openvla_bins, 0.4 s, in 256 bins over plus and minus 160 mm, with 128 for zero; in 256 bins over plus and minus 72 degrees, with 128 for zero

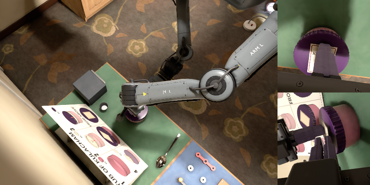R 23 33 1111, -67 75 0, 20 17 96, 7. L -28 85 1099, -2 39 92, -71 -65 26, 0. Base. Camera 1109, 2 -40 -92

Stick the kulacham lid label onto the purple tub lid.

140 79 129 127 128 128 126 129 125 124 128 128 128 0 128 128 128
